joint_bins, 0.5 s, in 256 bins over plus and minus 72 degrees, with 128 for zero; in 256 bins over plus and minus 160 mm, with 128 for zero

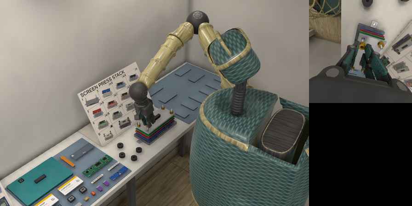R joints 118 35 60 130 102 84 5, 519 -131 126, -5 -31 -95, 99 -15 0, 18. Torso joints 646. Base. Camera -268 1083 1306, 43 -68 -59, -85 -53 1

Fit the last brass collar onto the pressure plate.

127 128 127 128 127 127 128 17 128 128 128 128
